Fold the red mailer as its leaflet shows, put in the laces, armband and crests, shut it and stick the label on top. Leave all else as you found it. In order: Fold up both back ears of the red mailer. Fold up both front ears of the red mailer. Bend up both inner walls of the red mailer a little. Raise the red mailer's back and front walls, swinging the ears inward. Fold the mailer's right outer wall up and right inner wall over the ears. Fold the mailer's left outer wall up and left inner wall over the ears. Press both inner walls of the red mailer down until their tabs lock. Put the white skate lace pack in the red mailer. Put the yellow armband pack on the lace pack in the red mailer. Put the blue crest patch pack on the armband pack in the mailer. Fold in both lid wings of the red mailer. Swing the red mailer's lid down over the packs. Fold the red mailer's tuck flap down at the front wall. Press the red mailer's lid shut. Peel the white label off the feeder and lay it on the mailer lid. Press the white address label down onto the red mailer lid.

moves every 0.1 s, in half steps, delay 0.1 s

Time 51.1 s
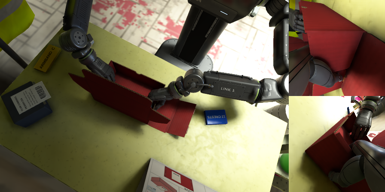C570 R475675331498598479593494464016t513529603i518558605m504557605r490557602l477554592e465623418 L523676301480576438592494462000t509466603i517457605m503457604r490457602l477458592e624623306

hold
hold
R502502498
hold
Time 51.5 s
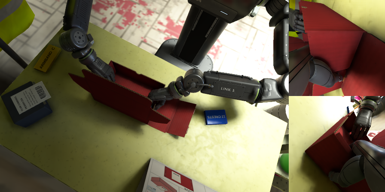C570 R474675331498598479593494463016t513529603i518558605m504557605r490557602l477554592e465623418 L523676301480576438592494462000t509466603i517457605m504457604r490457602l477458592e624623306

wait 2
L500496500t506466480i498524486m500507497
L500486502t502486495i499510496m500503499r500501499l500501500
L500466502t500501500i500499500m500499500r500499500l500499500
L500444502t500501500i500499500
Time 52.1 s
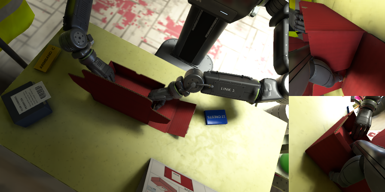C570 R474675330498598479593494463015t513530603i518557605m504557605r490556602l477554592e465623418 L522676301480576438592494462000t509467604i517456606m504457605r490457602l477458592e624623306

Rt503516494i499488497m500494498r500498500l500499500 L500422502t500501500i501498500m500498500r500498500l499498500
L502408500t500501500i500498500m500498500r500497500l500498500
L508404499t500503499i500494500m500495500r500494500l500496500
L518408494502498502500t502509499i500489500m500489500r500492500l501484499
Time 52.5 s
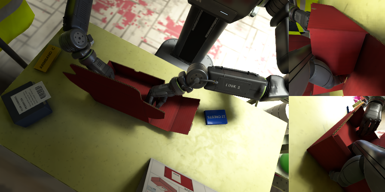C570 R474675330498598479593494463012t513531602i517556605m503555604r490555602l477553592e465623418 L522665301480576438592494462003t509471605i517454606m504455605r489455602l477455592e624617305

Ri500489497m500495499r500498500l500499500 L535434488510488503500t504514499i500485500m500486501r500489500l500479498e532464499
L551464485521478506500t505520499i500483500m500482501r500486500l502475496e546484497
L560494482527468507500t502512500r500489500l500488499e554500499
Rt502513495i500487496m500494498r500498500l500499500 L563508484531464509500t500505501i500493500r500493500l500498501
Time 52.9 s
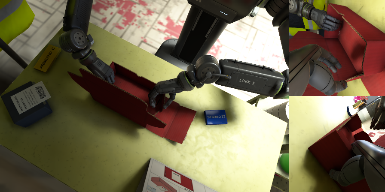C570 R475675330498598479593494463009t513533602i517556605m503555605r490554602l477552592e465623418 L527654300482578441594497467032t512485604i517439606m504440605r489443602l478434591e629610305

L563516486531462509500t499499501r500493500l499502501
L563518486533462509500r500495500l499501501
L563522486533464507500
Rr500498499 L565522485533464507500
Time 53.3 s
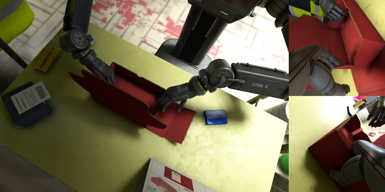C570 R475675330498598479593494463009t513533602i517555605m503554605r490553602l477551592e465623418 L537656297489587452599506487044t512490605i517433606m504432606r489433602l477431591e639612305

R502500502 L565524485533464507500
L565524485533462509500
L565524485533462509500
L565524485535464507500
